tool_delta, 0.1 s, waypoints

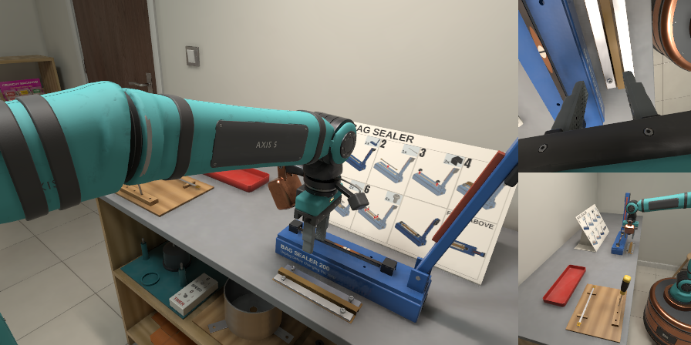R 125 406 543, 0 100 0, -61 0 -79, 44. Base. Camera 518, 1 42 91, 100 -2 0

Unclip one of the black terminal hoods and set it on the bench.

R467473493500500500500 B501501500
